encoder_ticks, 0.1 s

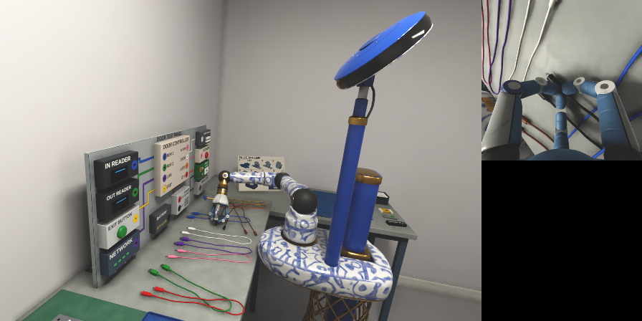R joints 78 94 89 95 118 -82 -78, 476 -122 16, -4 54 -84, 5 -84 -54, 5, tips 0 -13 131, 9 4 133, -9 4 133. Torso joints 576. Base. Camera 137 1055 663, 19 -95 -24, -97 -22 8
2933,3117,3063,3134,3391,1111,1162,5,0,-13,131,9,4,133,-9,4,133,576,0,0,2048

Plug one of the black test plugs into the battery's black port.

2931,3102,3076,3133,3406,1101,1169,0,0,-10,130,0,0,128,-1,1,128,576,0,0,2048
